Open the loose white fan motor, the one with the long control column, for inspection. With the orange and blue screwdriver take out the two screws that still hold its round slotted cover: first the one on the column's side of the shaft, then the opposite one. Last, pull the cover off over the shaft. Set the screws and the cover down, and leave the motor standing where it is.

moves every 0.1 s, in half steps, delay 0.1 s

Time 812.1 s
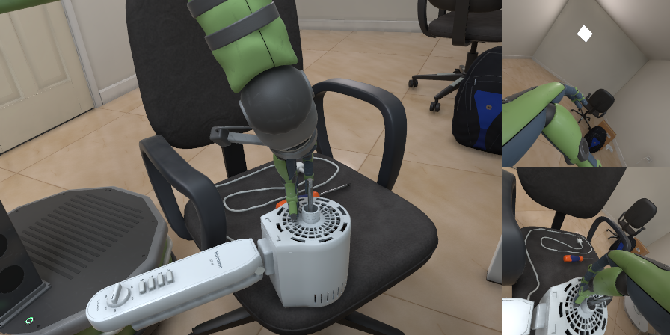C531 R512596380507600498523500597026t523533646i523553644m506595643e468456373 L428491570596527490487512402118t515527641i523390644m506390644e345395570

hold
R500498504
R500498504
R500498504t501501500
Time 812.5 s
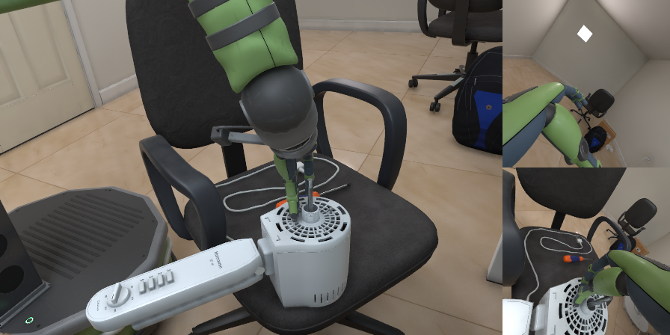C531 R513596380507600498523500597026t523533646i523553644m506595643e468456373 L427491570596527490487512402118t515527641i523390644m506390644e345395570

R499500506
Rt501502500
R500500504
R500500504t500502500
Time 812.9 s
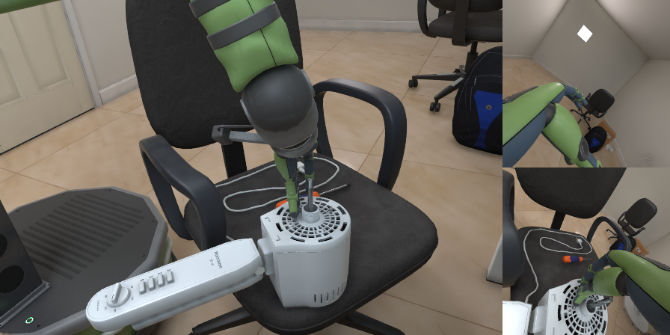C531 R513596381507600498523500597025t523533646i523553644m506595643e468456373 L427491570596527490487512402118t515527641i523390644m506390644e345395570

hold
Rt499501500
hold
Rt499501500
Rt500499500
Rt500498500
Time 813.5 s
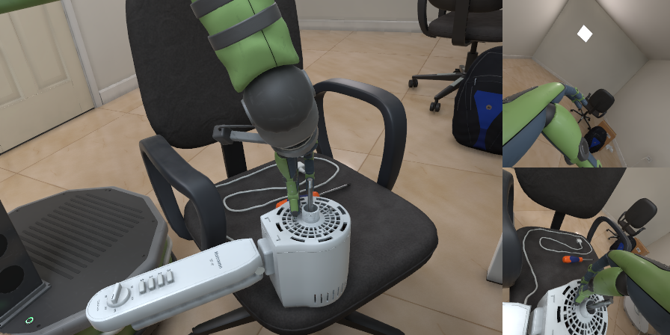C531 R513597381507600498523500597023t522535646i523553644m506595643e468456373 L428491570596527490487512402118t515527641i523390644m506390644e345395570

R497496501
R497494501t500498500
R499488502
R500482500
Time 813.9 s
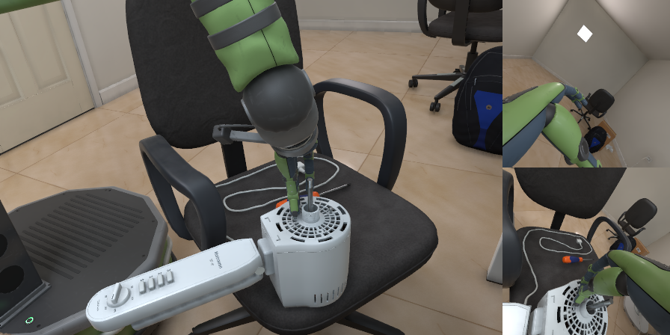C531 R513596382507600498523500597025t522534646i523553644m506595643e468456373 L428491570596527490487512402118t515527641i523390644m506390644e345395570

R496478494
R493480483497498501500
R491484473
R492492467496498500500
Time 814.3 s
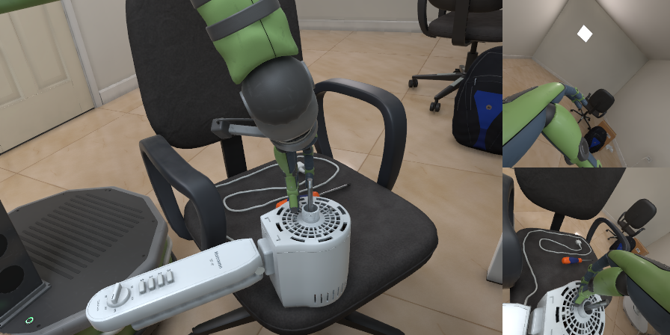C531 R513594381507600498523501597026t522533646i523553644m506595643e468454373 L428491570596527490487512402118t515527641i523390644m506390644e345395570

R493498470
hold
hold
hold
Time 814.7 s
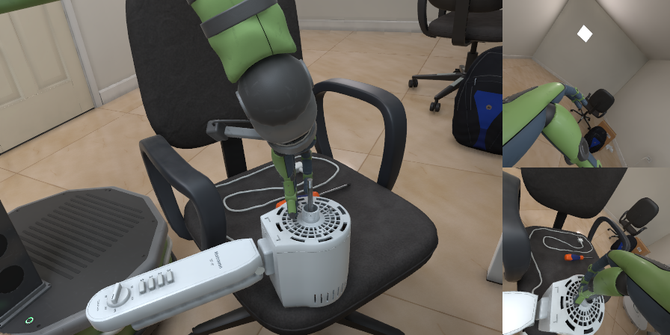C531 R512593376507600496522502597026t522533646i523553644m506595643e467453372 L428491570596527490487512402118t515527641i523390644m506390644e345395570

hold
Rt501496500i500502500
hold
Rt501496500
Rt500496500i500502500
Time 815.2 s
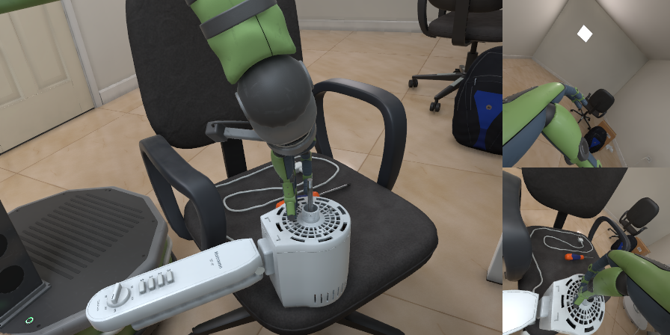C531 R512593376507600496522502597030t523530646i523555644m506595643e467453372 L428491570596527490487512402118t515527641i523390644m506390644e345395570

hold
hold
Ri500502500
hold
Ri500502500
Ri500502500
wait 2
R498502499
R498508499
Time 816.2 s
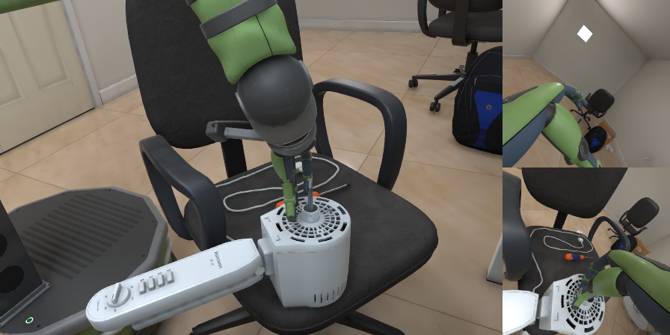C531 R512593376507600496522502597034t523528647i523559644m506595643e467453372 L428491570596527490487512402118t515527641i523390644m506390644e345395570

R498512499
R500514500
R500512500
R500510500
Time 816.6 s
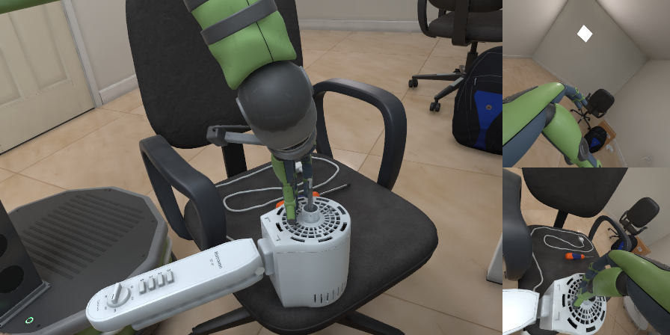C531 R512595376507600496522502597034t523528647i523559644m506595643e467455372 L428491570596527490487512402118t515527641i523390644m506390644e345395570

R497506501
R497504501
R499500502
R499500502
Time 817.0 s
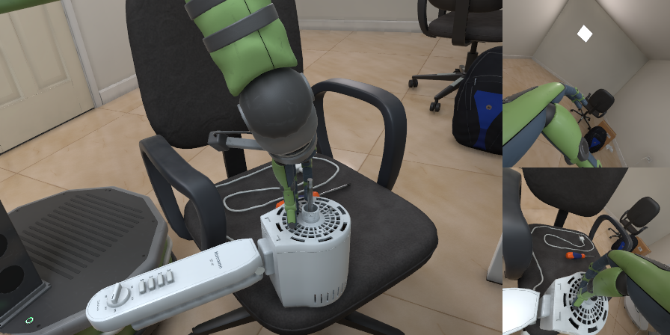C531 R512597376507600496522502597034t523528647i523559644m506595643e467457372 L428491570596527490487512402118t515527641i523390644m506390644e345395570

R501498503
R500498504
hold
hold
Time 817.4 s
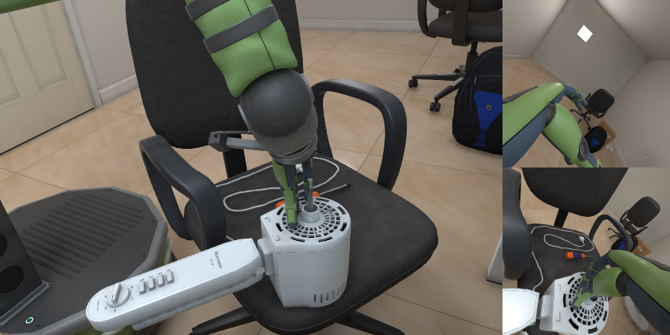C531 R512597376507600496522502597034t523528647i523559644m506595643e467457373 L428491570596527490487512402118t515527641i523390644m506390644e345395570

R499498502
Rt500498500
Rt499497500
Rt499497500
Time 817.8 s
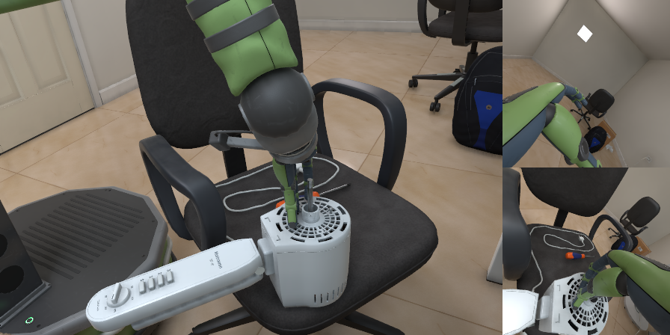C531 R512597377507600496522502597035t523527647i523559644m506595643e467457373 L428491570596527490487512402118t515527641i523390644m506390644e345395570

Rt500499500
hold
Rt500501500
R497498501
hold
R499498502
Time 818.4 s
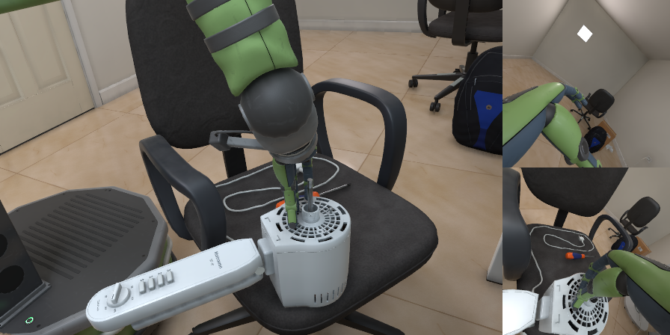C531 R512597377507600496522502597036t523526647i523559644m506595643e468457373 L428491570596527490487512402118t515527641i523390644m506390644e345395570

R499498502
hold
R499498502
R499498502
Rt501501500
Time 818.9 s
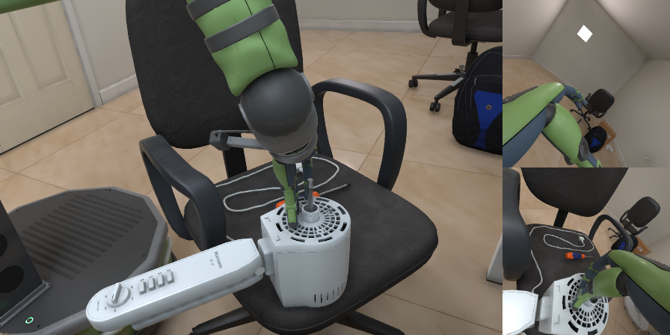C531 R512597377507600496522503597036t523526647i523559644m506595643e468457373 L428491570596527490487512402118t515527641i523390644m506390644e345395570

Rt501502500
hold
Rt500503500
hold
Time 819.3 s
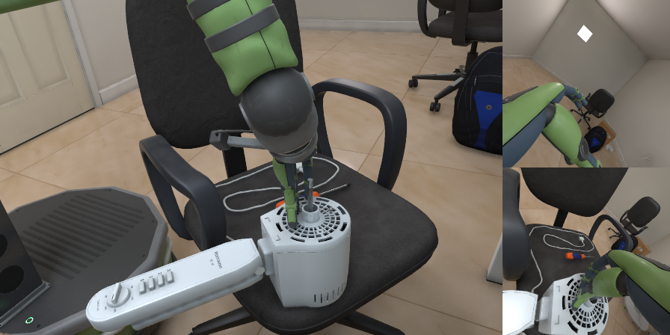C531 R512597377507600496522503597036t523526647i523559644m506595643e468457373 L428491570596527490487512402118t515527641i523390644m506390644e345395570

R499498502t500504500
Rt499504500
R498496504
R500496504
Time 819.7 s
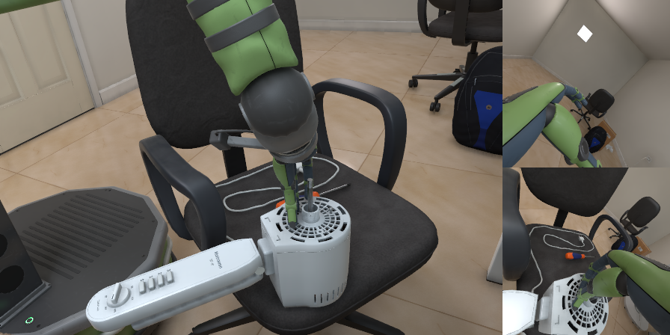C531 R512597377507600496522503597035t523527647i523559644m506595643e468457373 L427491570596527490487512402118t515527641i523390644m506390644e345395570

R500494504
R500496504t501504500
R499496506
R499496506t502504500
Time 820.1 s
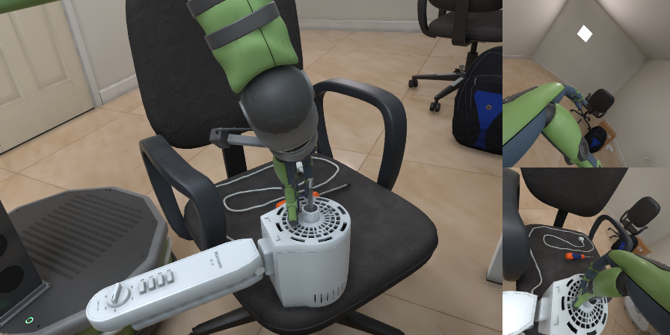C531 R512596377507600496522503597035t522527647i523559644m506595643e468456373 L427491570596527490487512402118t515527641i523390644m506390644e345395570

R499496506
R499496506
hold
Rt500505500
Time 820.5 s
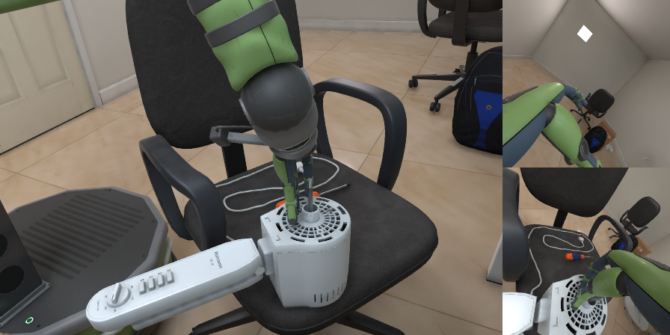C531 R512596378507600496522503597035t524526647i523559644m506595643e468455373 L427491570596527490487512402118t515527641i523390644m506390644e345395570

R499498502t499501500
Rt499497500
Rt499496500
hold
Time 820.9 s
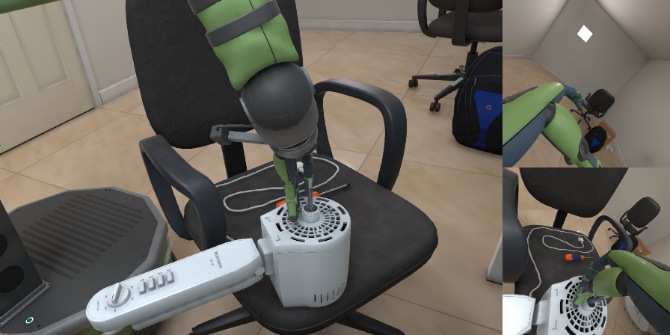C531 R512596379507600496522502597032t523530647i523559644m506595643e468455373 L427491570596527490487512402118t515527641i523390644m506390644e345395570

hold
hold
hold
R499498497
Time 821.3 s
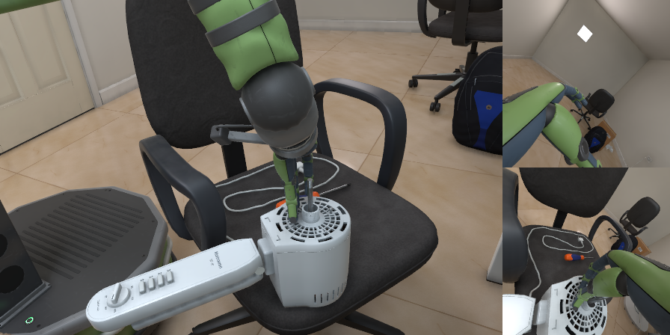C531 R512596379507600496522502597035t523527647i523559644m506595643e468455373 L428491570596527490487512402118t515527641i523390644m506390644e345395570

hold
hold
hold
hold
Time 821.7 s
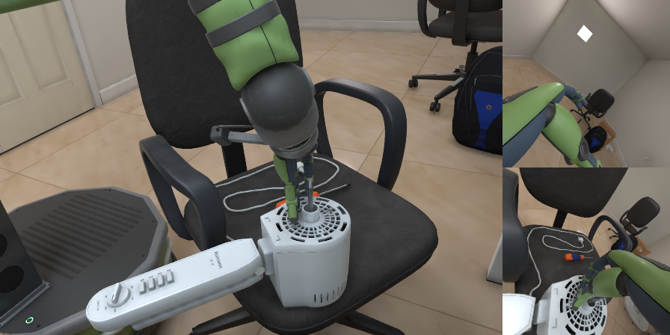C531 R512596378507600496522502597035t523527647i523559644m506595643e468456373 L428491570596527490487512402118t515527641i523390644m506390644e345395570

R497500501
R496502503
R496504503
R498504504
hold
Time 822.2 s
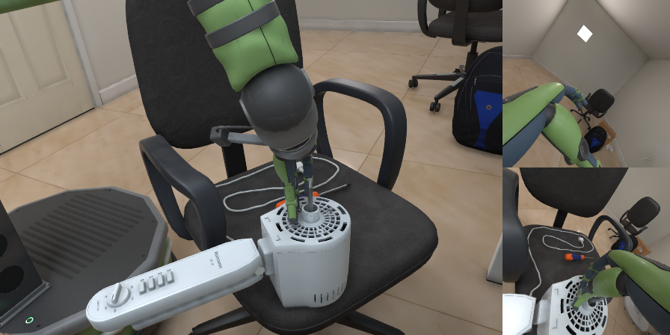C531 R512596378507600496522503597035t523527647i523559644m506595643e468456373 L428491570596527490487512402118t515527641i523390644m506390644e345395570

hold
hold
hold
hold
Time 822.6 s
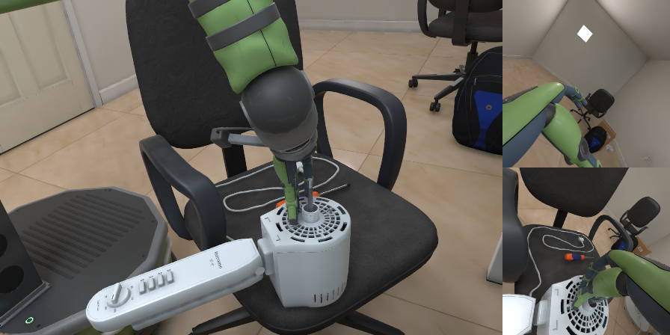C531 R512597379507600496522502597035t523527647i523559644m506595643e468456373 L428491570596527490487512402118t515527641i523390644m506390644e345395570

hold
Rt500503500i500498500
hold
hold
Ri500498500
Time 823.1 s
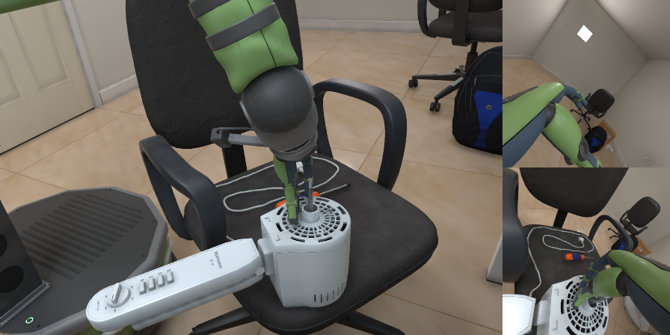C531 R512597379507600496522502597032t523529647i523558644m506595643e468456373 L428491570596527490487512402118t515527641i523390644m506390644e345395570

hold
hold
Ri500498500
hold
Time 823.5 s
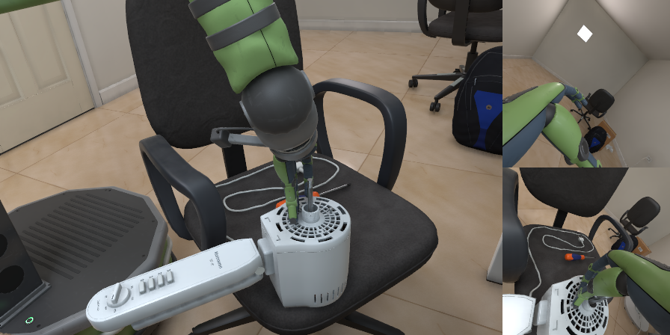C531 R512597379507600496522502597031t523529647i523556644m506595643e468456373 L428491570596527490487512402118t515527641i523390644m506390644e345395570

hold
Ri500498500
hold
Ri500499500
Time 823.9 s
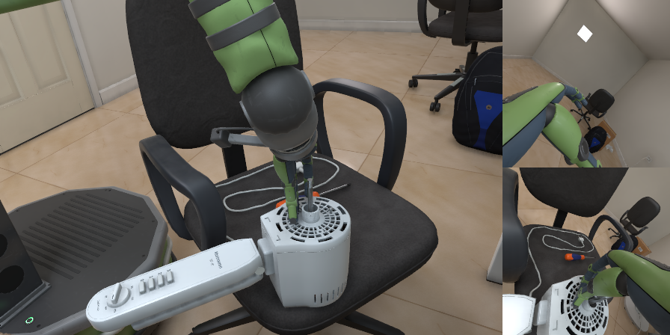C531 R512597379507600496522502597030t523529647i523554644m506595643e468456373 L428491570596527490487512402118t515527641i523390644m506390644e345395570

hold
hold
Rt500504500i500499500
hold
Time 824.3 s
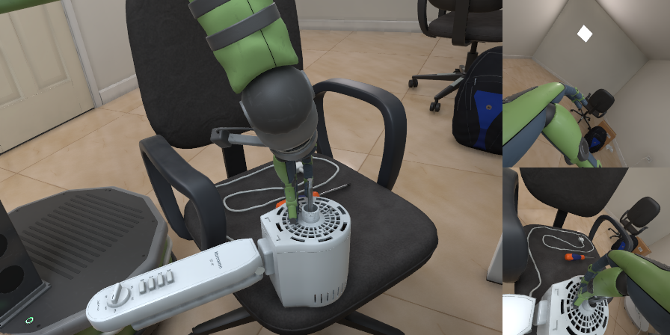C531 R512597379507600496522502597029t523530647i523553644m506595643e468456373 L428491570596527490487512402118t515527641i523390644m506390644e345395570

Rt500504500
Rt500503500i500499500
hold
Rt500502500
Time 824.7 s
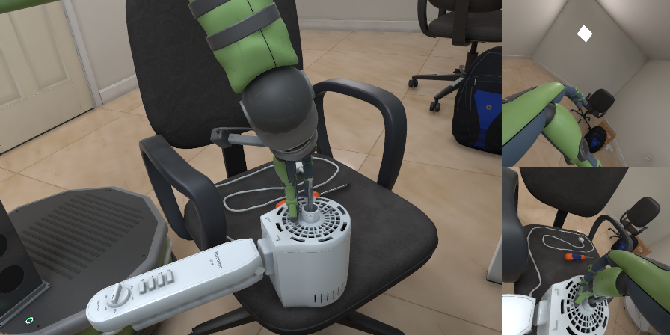C531 R512597379507600496522502597025t523534647i523552644m506595643e468456373 L428491570596527490487512402118t515527641i523390644m506390644e345395570

Rt500502500
Ri499498500
Ri499498499
hold
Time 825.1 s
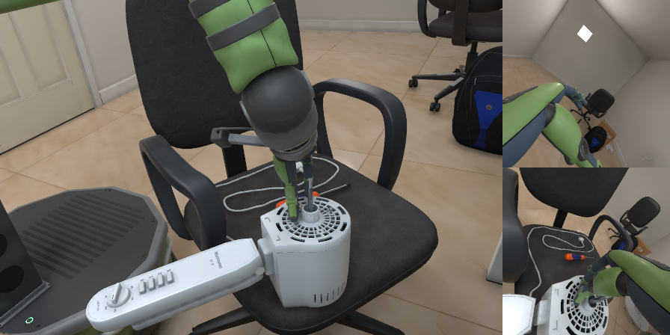C531 R512597379507600496522502597024t523534647i523552644m506595643e468456373 L428491570596527490487512402118t515527641i523390644m506390644e345395570

hold
R490484506500498500500
R485470517499496502500
R484464541499494502500e514454513
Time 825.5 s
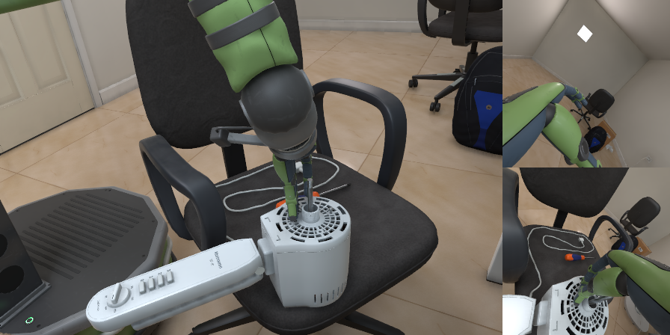C531 R512596379507600496522503598024t523534647i523552644m506595643e468456373 L428491570596527490487512402118t515527641i523390644m506390644e345395570

R491468569500490504500
R510482594500488504500
R532496607500486504500
R550514607500486504500
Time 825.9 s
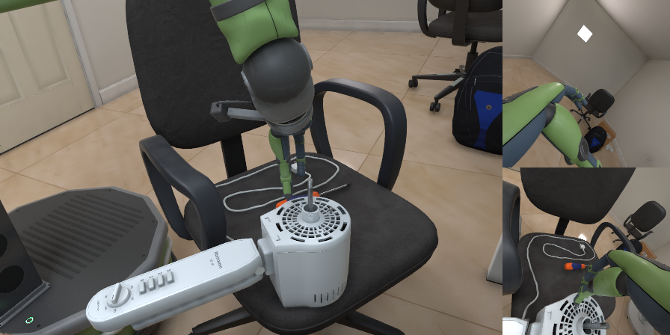C531 R511592388505600496518503598024t523534647i523552644m506595643e471449376 L427491570596527490487512402118t515527641i523390644m506390644e346395570

R564530600502484505500
R574550585500486504500
R578566572500486504500
R576580559500488504500
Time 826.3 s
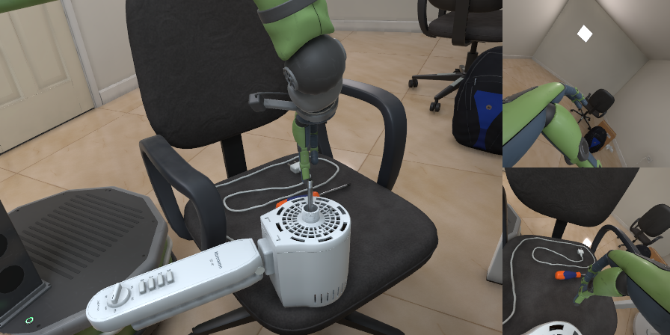C531 R521597405502600497509503600024t523534647i523552644m506595643e480454386 L428491570596527490487512402118t515527641i523390644m506390644e346395570

R567592546500490504500
R550604534499492502500
R532612520
R519608511
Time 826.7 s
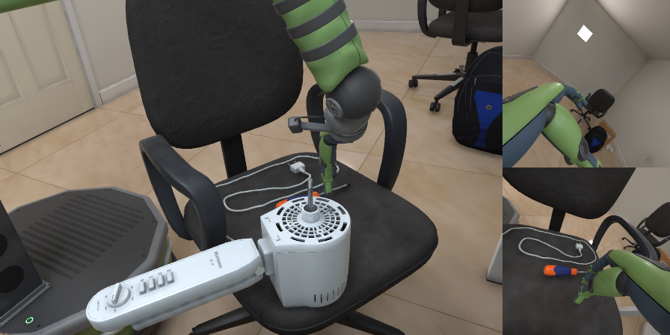C531 R532612412500600497503503600024t523534647i523552644m506595643e486473397 L428491570596527490487512402118t515527641i523390644m506390644e346395570

R508600506
R504584502
R500568500
R500542500
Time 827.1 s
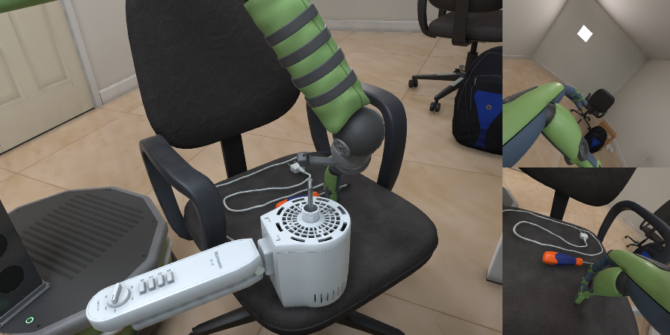C531 R534628414500600497502503600024t523534647i523552644m506595643e484494405 L428491570596527490487512402118t515527641i523390644m506390644e346395570

hold
R500506500
hold
hold
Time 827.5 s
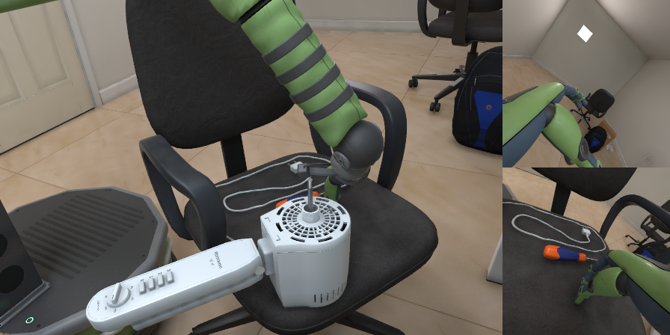C531 R534633414500600496503504600024t523534647i523552644m506595643e481502408 L428491570596527490487512402118t515527641i523390644m506390644e346395570

hold
R498500499
hold
hold
R497500501
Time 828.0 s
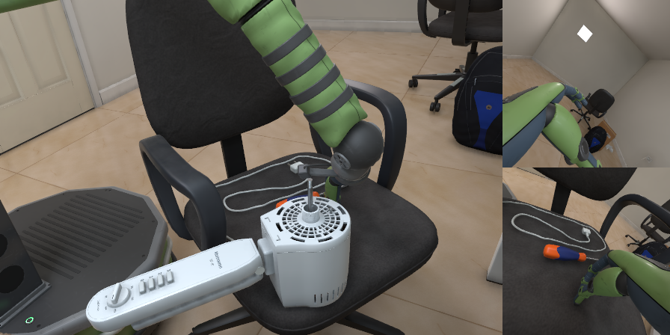C531 R534633413500600496503504600024t523534647i523552644m506595643e480503408 L428491570596527490487512402118t515527641i523390644m506390644e346395570

R497498501
hold
hold
hold
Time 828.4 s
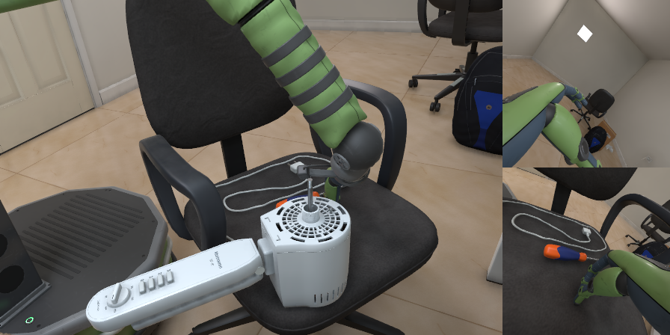C531 R534633414500600496503504600024t523534647i523552644m506595643e480503409 L428491570596527490487512402118t515527641i523390644m506390644e346395570

Rt501496500i499502500
Rt502496500i500502500
Ri500502500
Rt500497500
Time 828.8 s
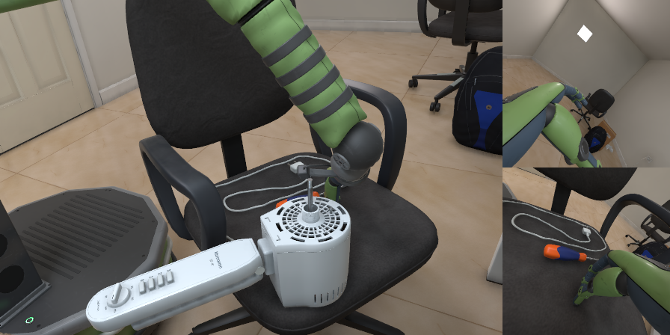C531 R534633414500600496503504600026t523533647i522552644m506595643e480503408 L428491570596527490487512402118t515527641i523390644m506390644e346395570

Rt499497500i500502500
hold
Rt499498500
Rt499498500i500502500
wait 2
